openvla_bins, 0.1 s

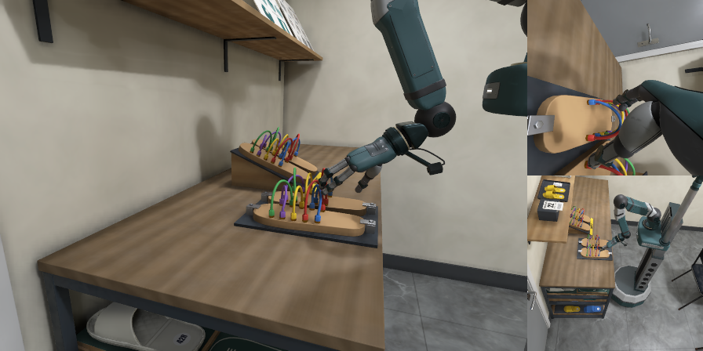R 184 28 724, -36 67 65, -89 -4 -46, 89, tips 15 -4 125, 24 101 126, 6 99 126. Base. Camera 307, 1 -97 -25

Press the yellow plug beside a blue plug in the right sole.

122 120 120 126 127 116 255 128 128 128 128 130 127 128 128 128 128 128 128
